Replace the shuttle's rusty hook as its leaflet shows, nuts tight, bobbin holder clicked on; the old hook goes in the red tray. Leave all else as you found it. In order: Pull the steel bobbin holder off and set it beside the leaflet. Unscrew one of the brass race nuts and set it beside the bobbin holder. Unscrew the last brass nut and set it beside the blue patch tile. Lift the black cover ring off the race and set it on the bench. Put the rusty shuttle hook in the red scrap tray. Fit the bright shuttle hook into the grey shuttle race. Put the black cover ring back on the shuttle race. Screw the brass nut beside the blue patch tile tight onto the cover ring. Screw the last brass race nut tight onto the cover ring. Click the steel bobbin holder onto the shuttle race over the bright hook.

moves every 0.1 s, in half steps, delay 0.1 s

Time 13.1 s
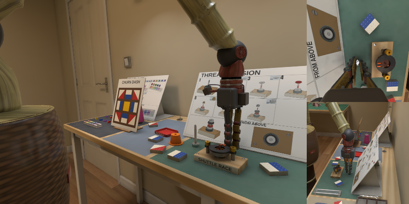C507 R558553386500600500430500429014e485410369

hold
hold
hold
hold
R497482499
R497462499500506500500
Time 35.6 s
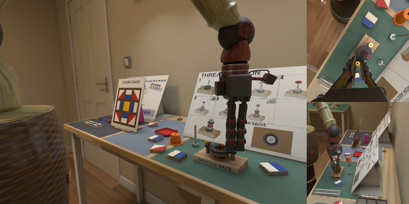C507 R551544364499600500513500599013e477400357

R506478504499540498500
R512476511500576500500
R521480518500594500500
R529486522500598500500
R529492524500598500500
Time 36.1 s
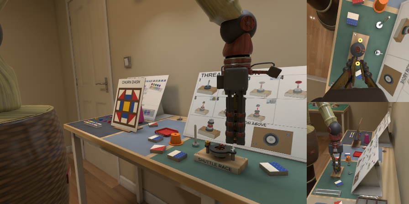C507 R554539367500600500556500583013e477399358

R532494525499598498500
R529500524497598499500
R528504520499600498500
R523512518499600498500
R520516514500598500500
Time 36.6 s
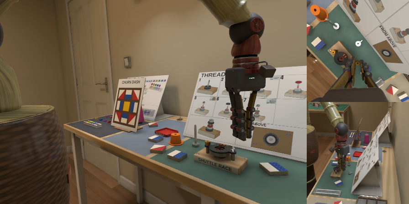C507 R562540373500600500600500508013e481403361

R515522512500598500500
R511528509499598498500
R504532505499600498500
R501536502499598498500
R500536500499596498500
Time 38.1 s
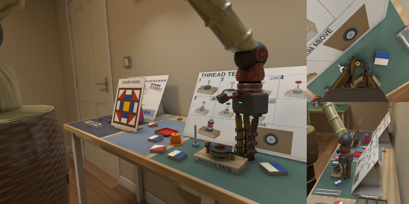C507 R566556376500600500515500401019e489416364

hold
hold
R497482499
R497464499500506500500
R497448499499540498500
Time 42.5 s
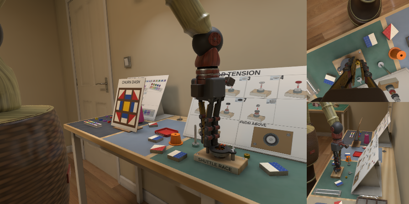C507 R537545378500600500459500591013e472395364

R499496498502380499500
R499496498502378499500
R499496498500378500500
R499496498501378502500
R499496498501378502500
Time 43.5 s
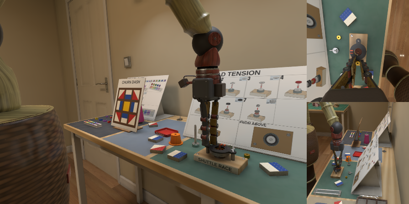C507 R537545378500600500444500417013e471395364

R500496500502380499500
R500496500503378501500
R498496501501378502500
R498496501502378499500
R498496501502378499500
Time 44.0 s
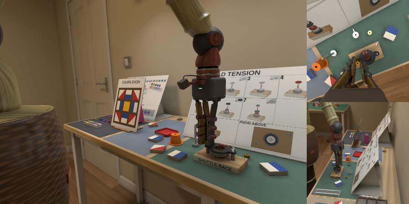C507 R537545378500600500549500413013e472395364

R497496499502380499500
R497496499500380500500
R497496499501378502500
R497496499501378502500
R497496499501378502500
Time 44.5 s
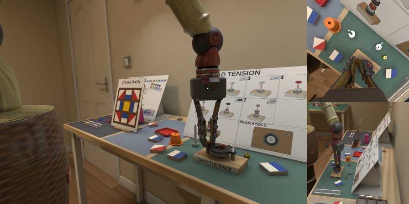C507 R538545378500600500600500505013e471395364

R497496499502378499500
R497496499502378499500
R497496499501380502500
R497496499500386500510
R497496499500422500509
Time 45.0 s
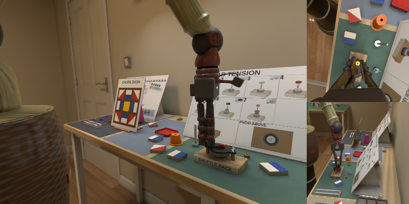C507 R537545378500600500539500592013e471395364

R499496498500470500500
R499496498500538500500
R499496498500592500500
R497496499500618500500
R497498499500622500500
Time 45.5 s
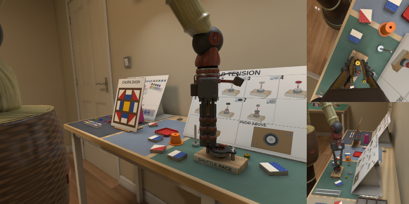C507 R537545378500600500537500593023e471395364

R497498499498624501500
R497498499498624501500
R500496500497622499500
R500496500499622498500
R498496501499622498500
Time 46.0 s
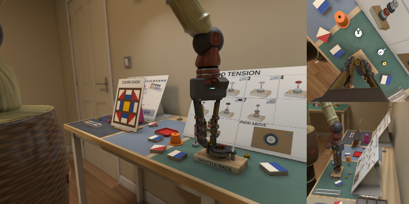C507 R537545378500600500600500507022e471395364

R497498499500622500500
R497498499500622500500
R497498499500622500500
R497496499498622501500
R497496499498622501500
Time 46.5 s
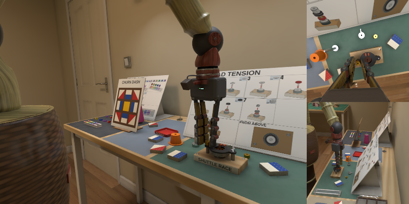C507 R537545378500600500550500413022e471395364

R499496498500622500500
R499498498499624498500
R497496499499624498500
R498496501500622500500
R498496501500622500500
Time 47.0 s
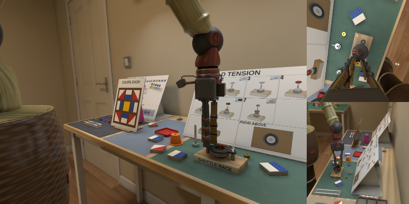C507 R537545378500600500443500418022e471395364

R497498499498622501500
R497498499498622501500
R500498500499622498500
R500496500499622498500
R497496499500622500478
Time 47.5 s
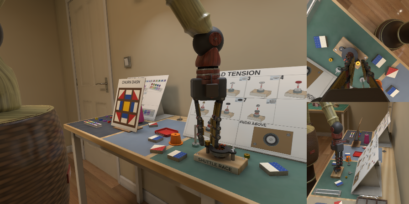C507 R538545378500600500401500515022e471395364

R497496499500622500500
R497498499497614499500
R497498499497574499500
R498498501500528500500
Re513498502
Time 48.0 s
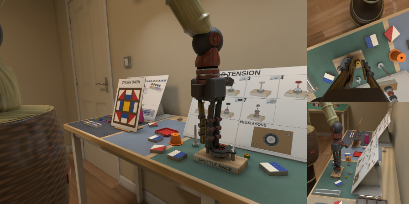C507 R537545378500600500457500591021e471395364

R499496498
hold
hold
R499496498500450500500
R499496498500402500500
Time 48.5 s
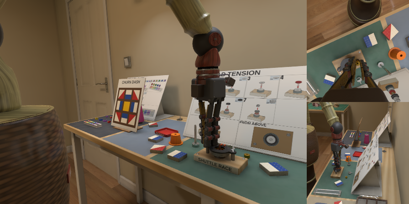C507 R537545378500600500459500591014e472395364

R499496498502380499500
R499496498502378499500
R499496498502376499500
R499496498502376499500
R499496498502378499500
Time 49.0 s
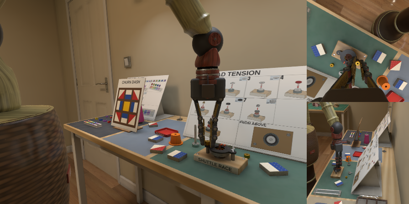C507 R537545378500600500401500514013e472395364

R500494500502378499500
R500494500500378500500
R500494500502378499500
R500494500502378499500
R500494500502380499500
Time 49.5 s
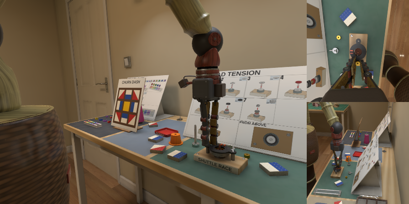C507 R537545378500600500444500417013e472395364

R500494500500380500500
R498494501501378502500
R498494501503378501500
R498494501503378501500
R498494501502378499500
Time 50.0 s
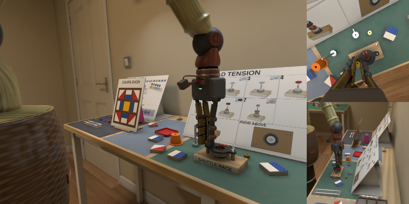C507 R537545378500600500549500413013e472395364

R497494499502378499500
R497494499503380501500
R497494499501380502500
R497494499500378500500
R497494499500378500500
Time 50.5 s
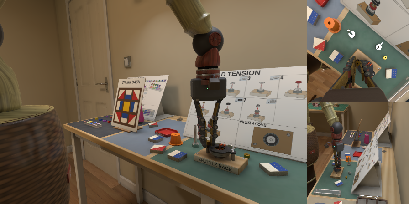C507 R538545378500600500600500505013e471395364

R497494499501378502500
R497494499501378502500
R497494499503378501500
R497494499502386499510
R499494498500424500509
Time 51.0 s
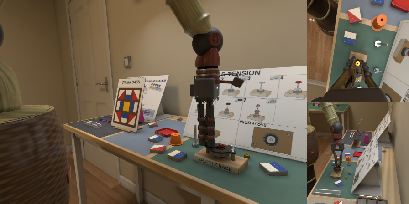C507 R537545378500600500539500592013e471395364

R499494498500472500500
R499494498500538500500
R497496497500592500500
R497498499498618501500
R498498501498622501500
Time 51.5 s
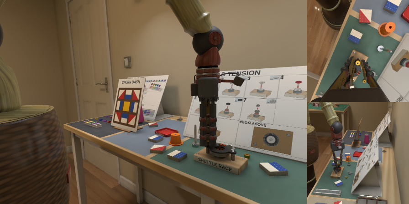C507 R537545378500600500537500593022e471395364

R498498501499622498500
R497498499499622498500
R497496499498622501500
R497496499498622501500
R500496500500622500500
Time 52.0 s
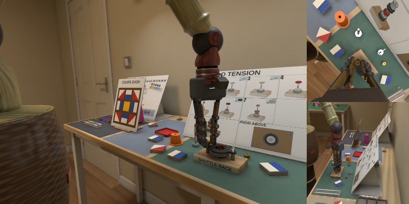C507 R537545378500600500600500507022e471395364

R497496499499622498500
R497496499499624498500
R497498499498624501500
R499498498500622500500
R500498500500622500500
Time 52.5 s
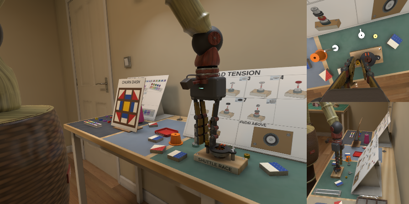C507 R537545378500600500549500413022e471395364

R497496499500622500500
R497496499498622501500
R497496499497622499500
R498496501499622498500
R498496501500622500500
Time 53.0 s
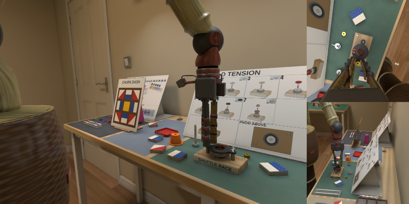C507 R537545378500600500443500418022e471395364

R497496499500622500500
R499498498499622498500
R499498498499622498500
R497496499500622500500
R497496499498624501478
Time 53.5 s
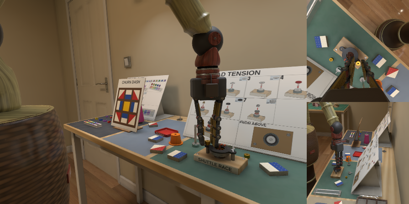C507 R538545378500600500401500515022e471395364

R498496501498624501500
R498498501499614498500
R498498501499572498500
R497496499
R499496498500504500500
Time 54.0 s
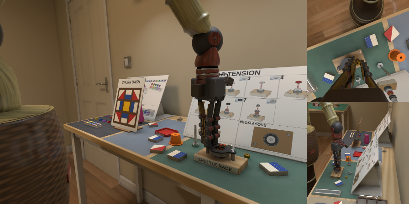C507 R537545378500600500457500590015e471395364

hold
hold
hold
R499496498500450500500
R499496498500402500500
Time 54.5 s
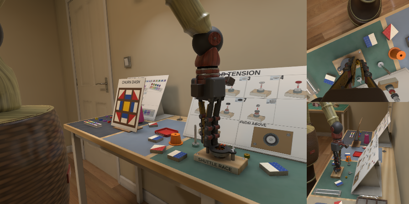C507 R537545378500600500459500591013e471395364

R499496498502380499500
R499496498502378499500
R499496498500378500500
R499496498500378500500
R499496498501376502500
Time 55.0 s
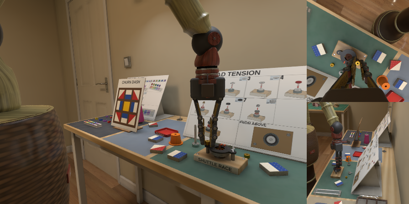C507 R537545378500600500401500515013e471395364

R499496498503376501500
R499496498503378501500
R500496500500378500500
R500496500500378500500
R500496500502380499500
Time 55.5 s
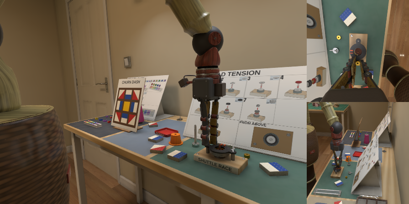C507 R537545378500600500444500417013e471395364

R500496500502380499500
R500496500502378499500
R498496501500378500500
R498496501501378502500
R498496501503378501500
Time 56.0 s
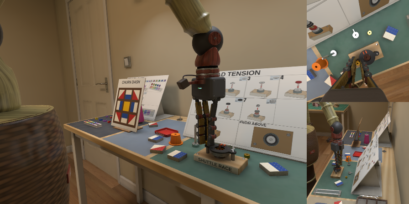C507 R537545378500600500549500413013e471395364

R498494501503378501500
R497494499502380499500
R497494499502380499500
R497494499500378500500
R497494499500378500500
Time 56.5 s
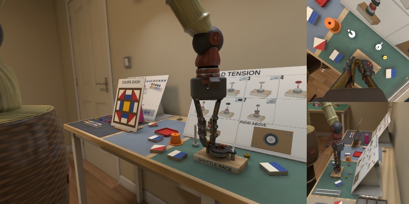C507 R538545378500600500600500505013e471395364

R497494499501378502500
R497494499501378502500
R497494499503380501500
R497494499502386499510
R497494499500422500509
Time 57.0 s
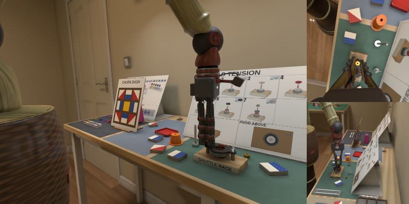C507 R537545378500600500539500592013e471395364

R497494499500470500500
R499496498500538500500
R499498498500592500500
R499498498500616500500
R497498499497620499500
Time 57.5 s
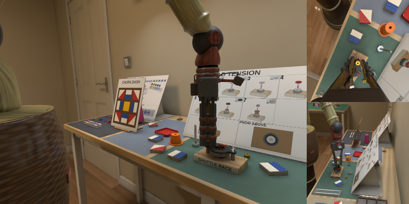C507 R537544378500600500537500593023e471395364

R497498499497620499500
R498498501500620500500
R498496501500620500500
R497498499500620500500
R499498498497620499500
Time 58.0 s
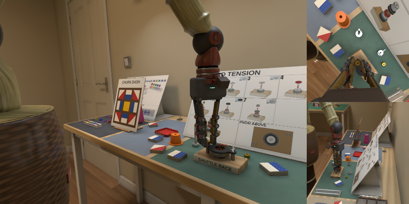C507 R537545378500600500600500509023e471395364

R497498499498622501500
R498496501500622500500
R497496499499620498500
R499496498499620498500
R497498499500614500478
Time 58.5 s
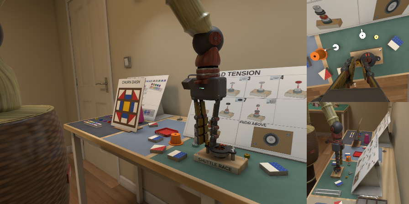C507 R537545378500600500553500415023e471395364

R497498499500578500500
R497498499500528500500
R500496500500462500500
R500494500500408500500
R498494501500382500500
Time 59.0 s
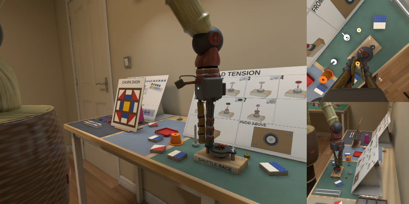C507 R537545378500600500511500401014e471395364

R498494501502378499500
R498494501503376501500
R498492501501376502500
R497492499500378500500
R497492499502378499500
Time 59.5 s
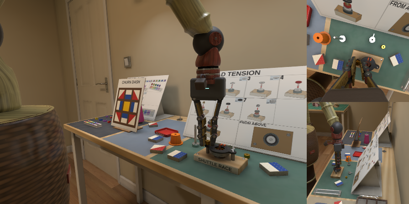C507 R538545378500600500594500465013e471395364

R497492499502378499500
R497490499500378500500
R497496499500378500500
R500498500501378502500
R500498500501378502500
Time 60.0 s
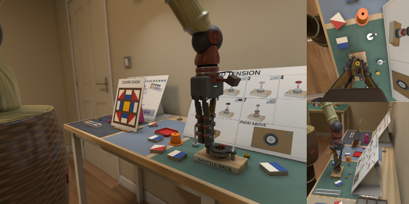C507 R537544378500600500572500569013e470395364

R497496499502386499500
R496496499502426499500
hold
R499496498500496500500
hold
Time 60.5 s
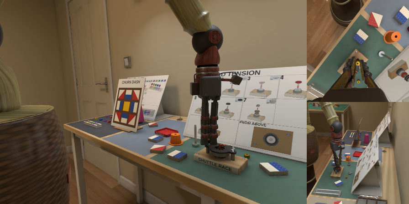C507 R537544378500600500503500600013e470395364

R499496498500500500500
R498492501
R496484499
R489476491500506500500
R477474482500514500500
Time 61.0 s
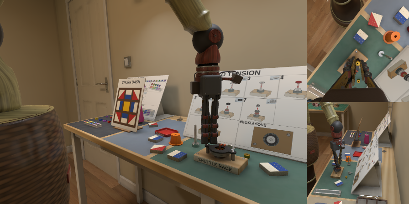C507 R537543378500600500503500600013e470394364

R459480467500520500500
R445490455500522500500
R444508453500524500500
R454524463498526501500
R468546475499526503500
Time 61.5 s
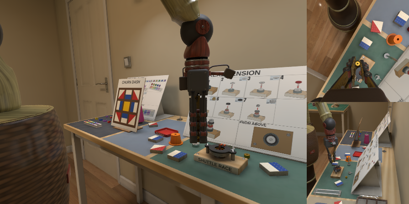C507 R527540369501600500521499598013e463388359

R483558487501522502500
R490558495500518500500
R495544497499514498500
R497526499499508498500
R497514499
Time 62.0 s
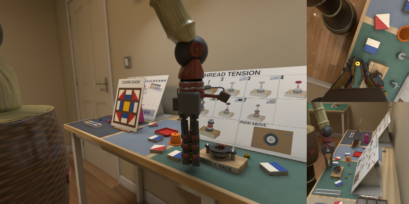C507 R523554365500600500539500592013e469395358

R497504499
R497502499500500500510
R498502501500500500509
R500500500
hold
